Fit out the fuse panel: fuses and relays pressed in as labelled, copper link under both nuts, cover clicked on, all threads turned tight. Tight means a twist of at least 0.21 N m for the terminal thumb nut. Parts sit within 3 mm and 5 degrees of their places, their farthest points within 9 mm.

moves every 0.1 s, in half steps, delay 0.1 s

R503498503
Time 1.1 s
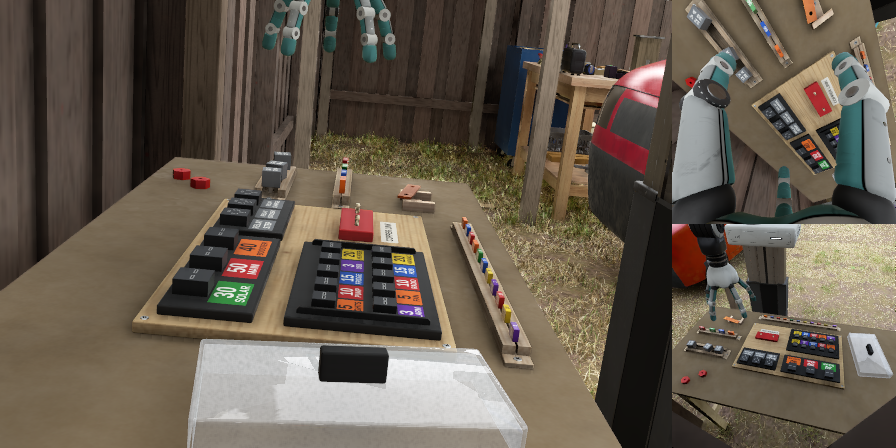C516 R497514528500600500499500400158t500410647i585472647m553573647r447573647l415472647e555367530

Ri502499499l498499499
Ri510497495l490497495
Ri519494489l481494489
Ri519494489l481494489
Ri516495489l484495489
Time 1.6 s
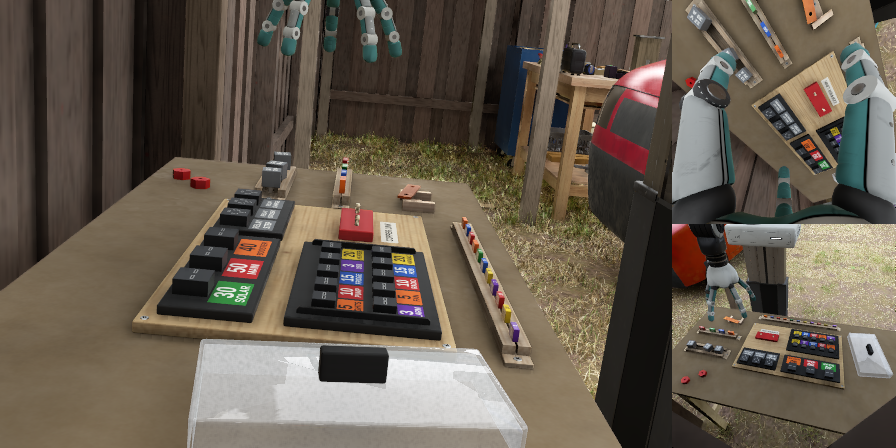C516 R497514528500600500499500400158t500410647i601467639m553573647r447573647l399467639e555367530

Ri512496490l488496490
hold
hold
hold
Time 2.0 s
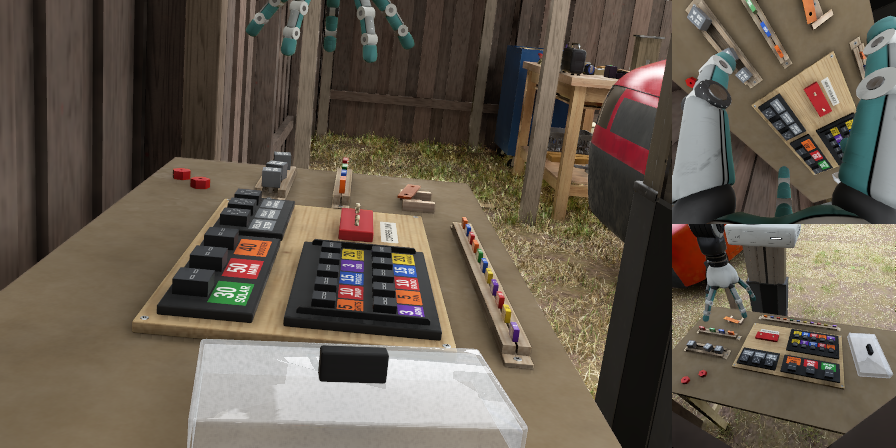C516 R497514528500600500499500400158t500410647i612464629m553573647r447573647l388464629e555367530

R501504501
R501514501e500516500
R501528501e503532500
R503542503e500544500
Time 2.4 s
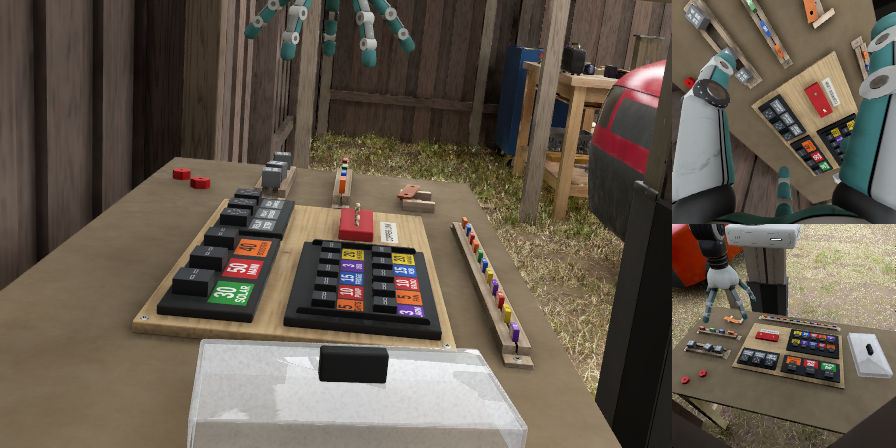C516 R497518528500600500499500400158t500410647i613463629m553573647r447573647l387463629e554371530

R503552503e492548500
R501550501e492548500
R501542501e497544500
R501538501e503540500
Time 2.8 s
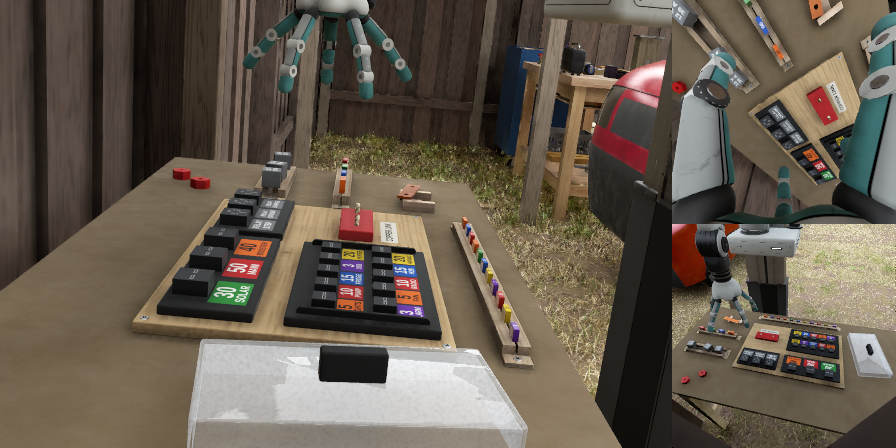C516 R497529528500600500499500400158t500410647i613463629m553573647r447573647l387463629e553381530

R504542501e500542500
R504542501e500542500
R501540501e500542500
R500536503e503540500
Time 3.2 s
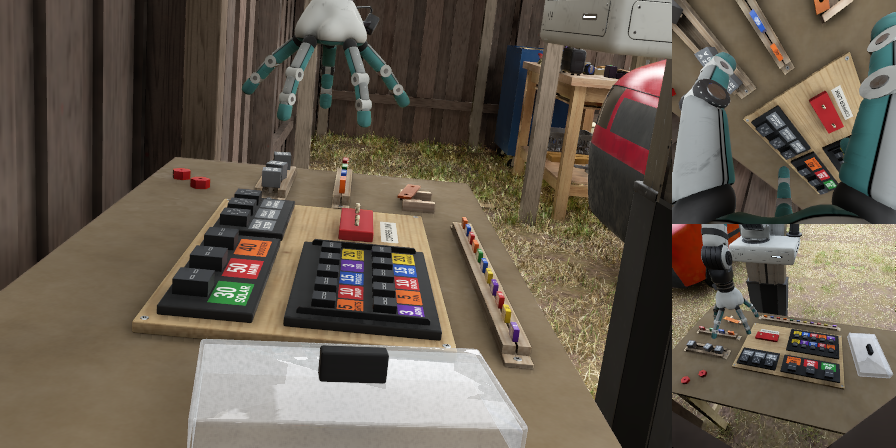C516 R497538528500600500499500400158t500410647i613463629m553573647r447573647l387463629e553390530

R503528503e508536500
R503516503e510524501
hold
R501498501
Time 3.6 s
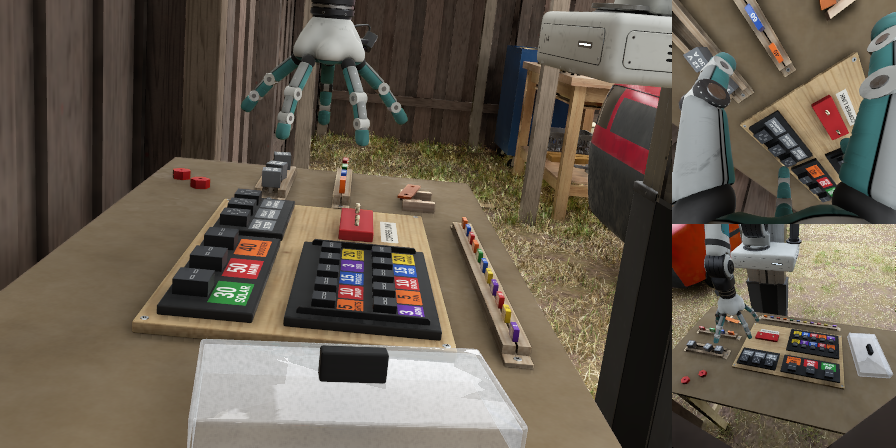C516 R497542528500600500499500400158t500410647i613463629m553573647r447573647l387463629e555395530

hold
hold
hold
B498503500
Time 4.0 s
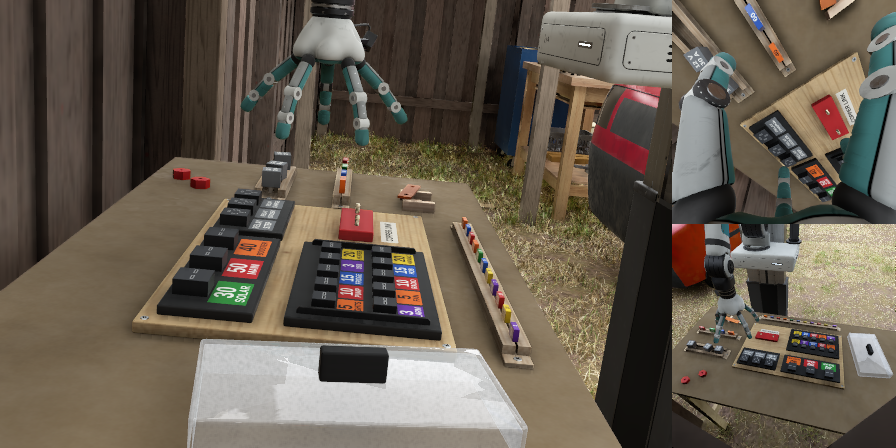C516 R497542528500600500499500400158t500410647i613463629m553573647r447573647l387463629e555395530

B491509500
B483518500
B475526500
B469532500
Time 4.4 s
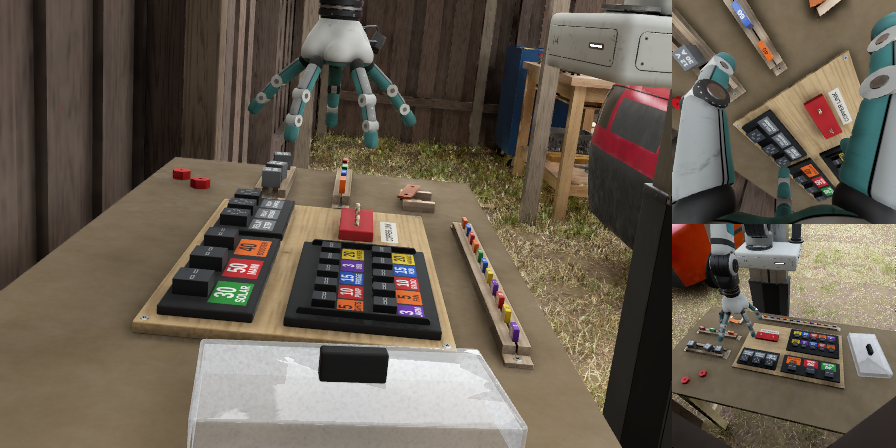C516 R503542522500600500499500400158t500410647i613463629m553573647r447573647l387463629e561395523

B466536500
B466536500
B468534500
B472529500
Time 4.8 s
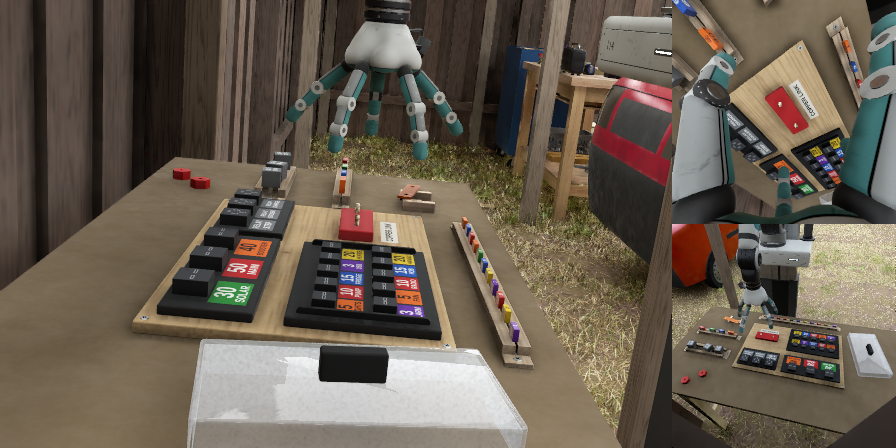C516 R518542506500600500499500400158t500410647i613463629m553573647r447573647l387463629e575395508

B478523500
B486514500
hold
hold
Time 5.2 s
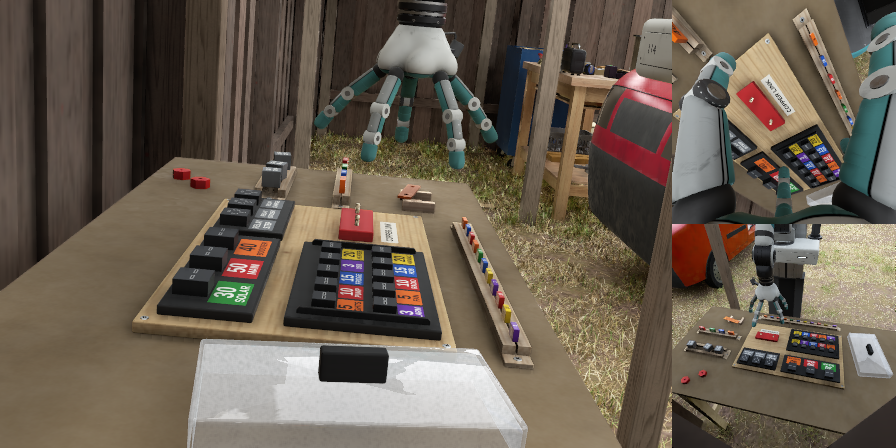C516 R525542499500600500499500400158t500410647i613463629m553573647r447573647l387463629e582395501

hold
hold
hold
hold
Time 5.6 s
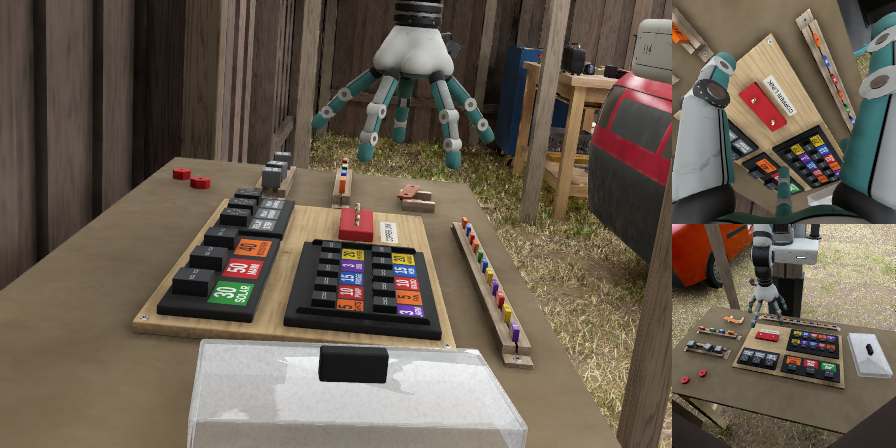C516 R524542500500600500499500400158t500410647i613463629m553573647r447573647l387463629e581395502

hold
hold
R503498500500502500500
R504500490500516500500t500504500m498497500r502497500
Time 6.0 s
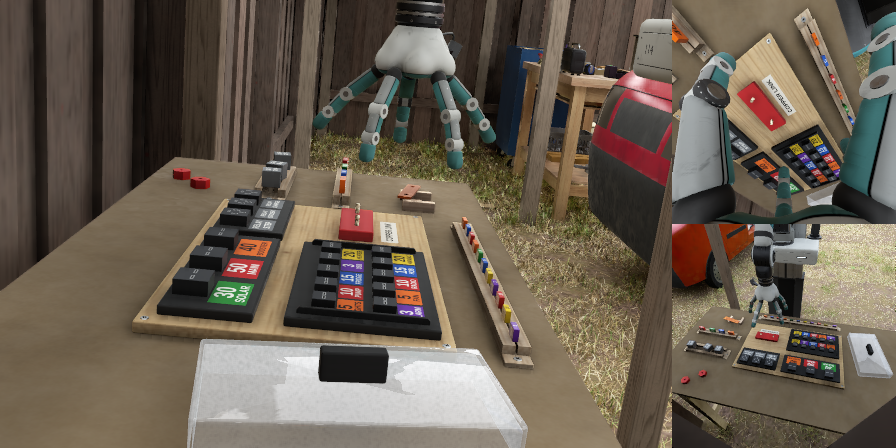C516 R524542499500600500499500400158t500410647i613463629m553573647r447573647l387463629e581395501

R507500479500528500500t500507500m496494500r504494500
R511502466500534500500t500510500m494492500r506492500
R514502455500536500500t500511500m494491500r506491500
R516504443499538501500t500509500m494491500r506491500
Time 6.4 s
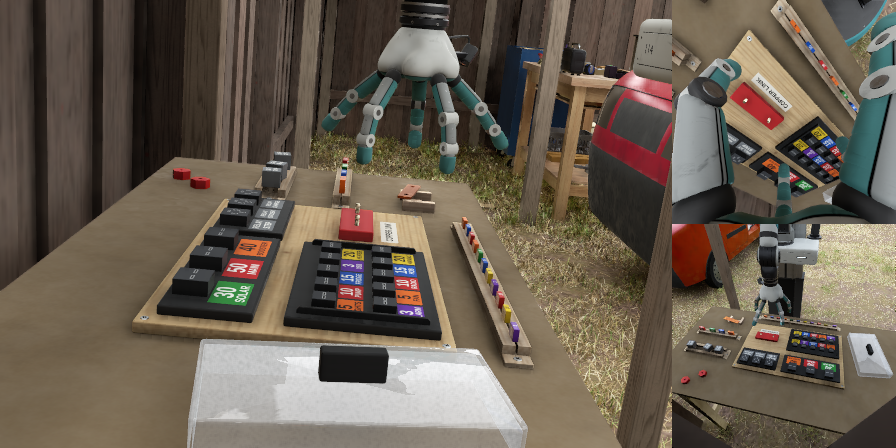C516 R525542492500600501475501403143t500420647i613463629m547564647r453564647l387463629e582395498

R518504436499536501500t500507500m494491500r506491500
R519504429500536500500t500505500m493491500r507491500
R519506429500536500500t500505500m493491500r507491500
R519506429497536500500t500506500m493491500r507491500
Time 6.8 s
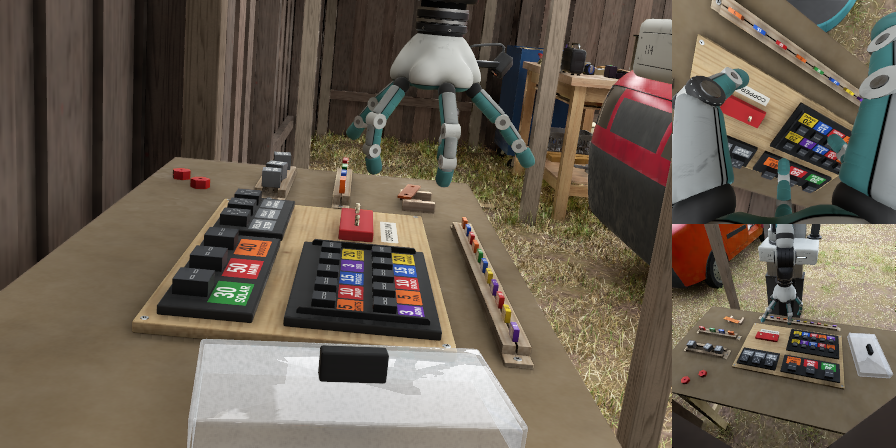C516 R529544477500600501450501413120t500429647i613463629m539554647r461554647l387463629e583395491

R519504429497536500500t500507500m493491500r507491500
R520504428500536500500t500508500m493491500r507491500
R520506428500536500500t500508500m493491500r507491500
R520506428497538500500t500509500m493490500r507490500
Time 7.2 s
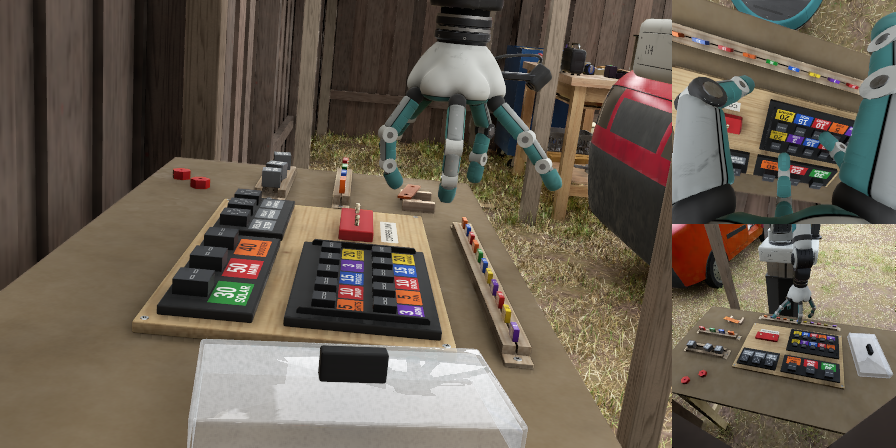C516 R533545461500600501429501430097t500438647i613463629m531544647r469544647l387463629e583397483

R519504429497538500500t500509500m493490500r507490500
R519504429499536501500t500509500m493490500r507490500
R519506429500536500500t500509500m493490500r507490500
R519506429499536499500t500510500m493490500r507490500
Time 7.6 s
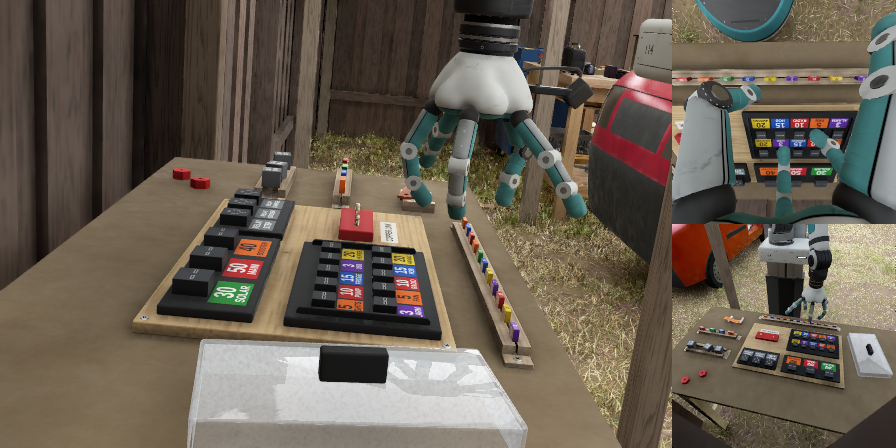C516 R537547446500600501412500452072t500448647i613463629m523532647r476532647l387463629e584399475

R518504428497536500500t500511500m493490500r507490500
R520504428499536501500t500511499m493490499r507490499
R520504428499536501500t500511499m493490499r507490499
R519506429499536499500t500511500m493491500r507491500
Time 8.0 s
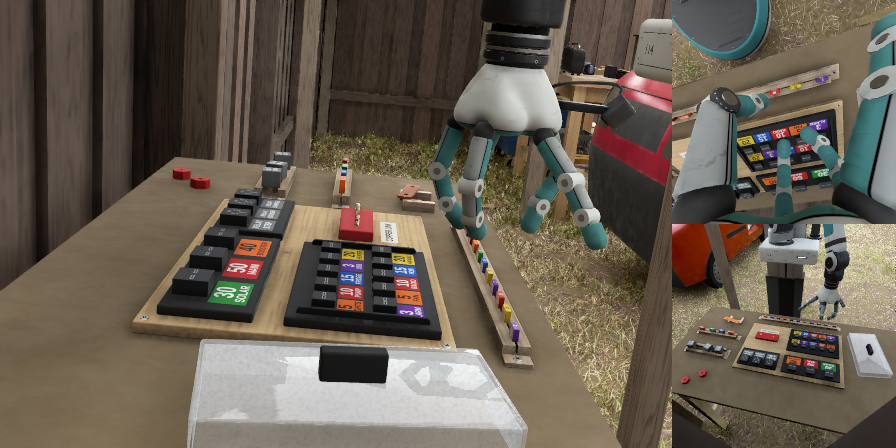C516 R540548430499600500403499477045t500461646i613463629m516521647r484521647l387463629e586402467

R518508433499536499500t500512500m497496500r503496500
R516514443499534501500t500511500m497496500r503496500
R515522456499532501500t500511500
R508528474499520499500t500504500m499498499r501498499
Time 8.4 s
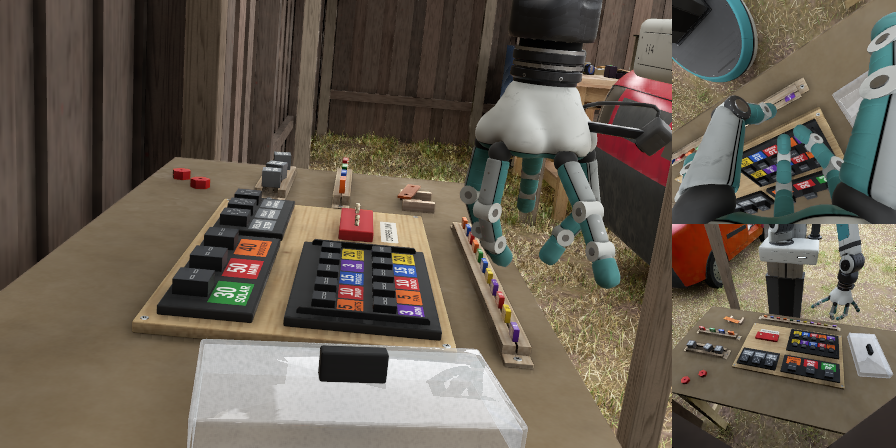C516 R543552417499600500400499502027t500475647i613463629m511516647r489516647l387463629e586406459

R503528491t500508496i499500501m495492496r506492496l501500501
R500518500t500501500i500500501m500499500r500499500l500500501
R501506501499500501500t500504501m500501501r499501501
R503500503t500507497i498501502m496496497r503495497l502501502
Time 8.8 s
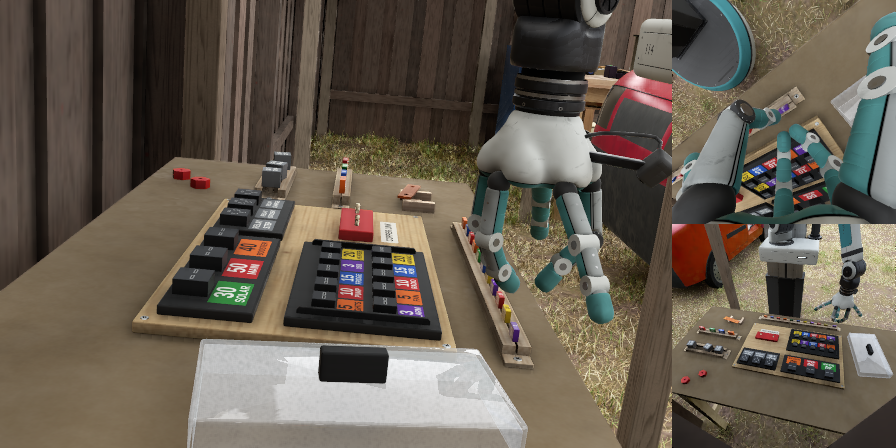C516 R543556415500600500400500505019t500479646i613463629m510513646r490513646l387463629e584409457

Rt500499501i500501500m501502501r499502501l500501500
Rt500499500m501501500
Rt500497502i502499499m503504502l498499499
Rt500500501
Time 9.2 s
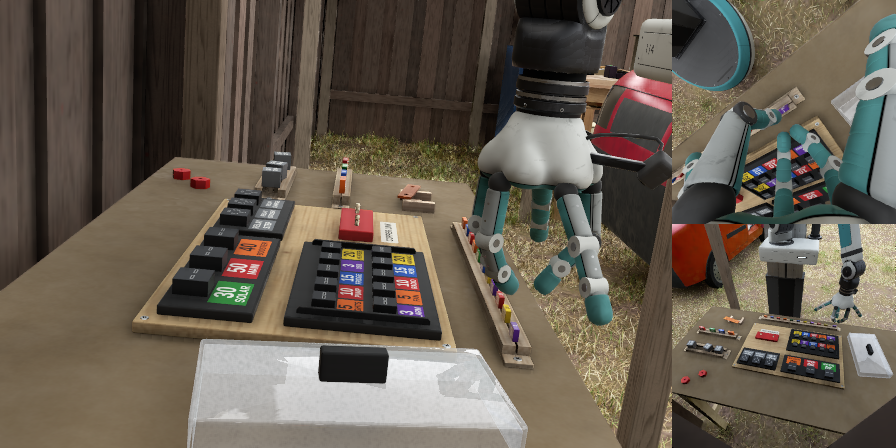C516 R544556415500600500400500505020t500481646i613464629m510514646r490514646l387464629e584409457

hold
hold
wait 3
R503498503
R504496504
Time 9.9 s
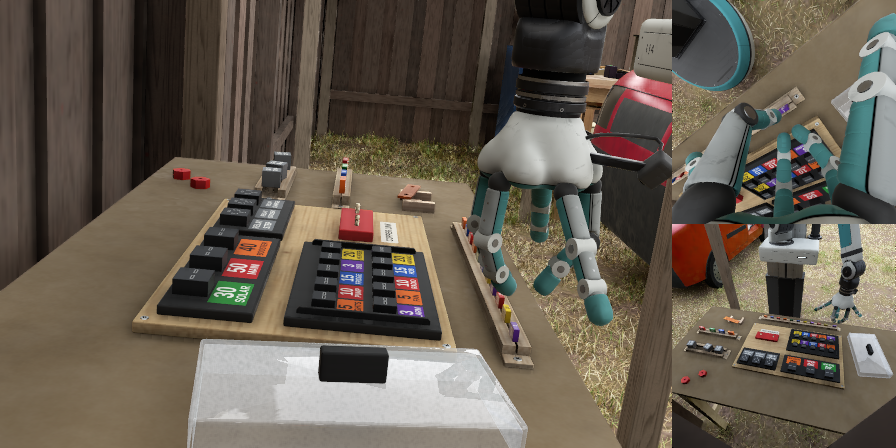C516 R544556416500600500400500505021t500481647i612463630m511515646r490514647l388463630e584409457

hold
hold
hold
R501512501
R501526504500498500500
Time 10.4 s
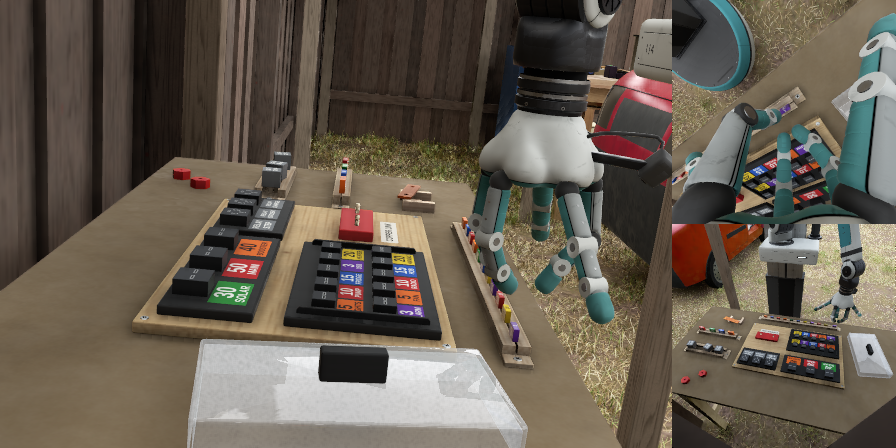C516 R544556416500600500400500505021t500481647i612463630m511515646r490514647l388463630e584409457

R501536504
R503536503
R503532503
R503524503
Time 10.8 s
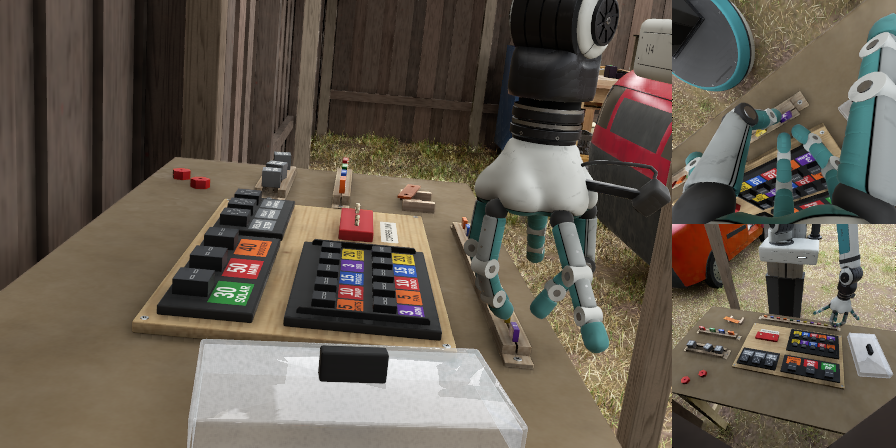C516 R544564416500600500400500504021t500481647i612463630m511515646r490514647l388463630e581414454

R501512501
R501504501
hold
hold
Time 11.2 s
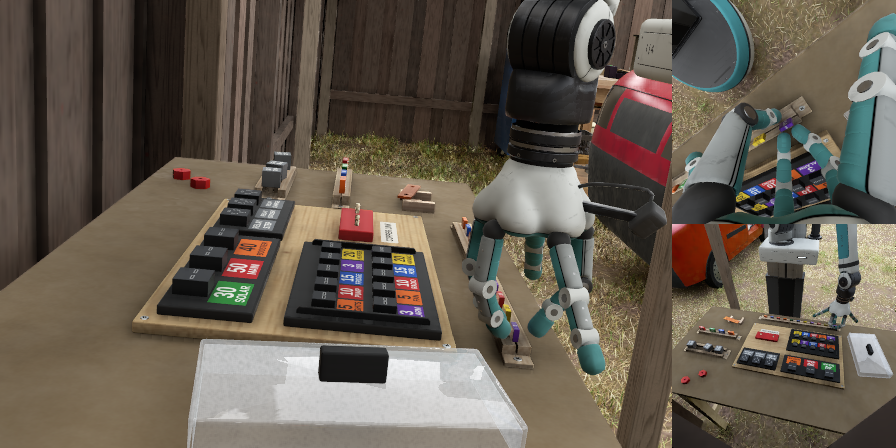C516 R544567416500600500400500504021t500481647i612463630m511515646r490514647l388463630e580416453

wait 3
R501500501500502500500t500504500m498498500r502497500
R500500500t500505500m498497500r503496500
Rt500505500m497496500r503496500
Rt500505500m497496500r503495500
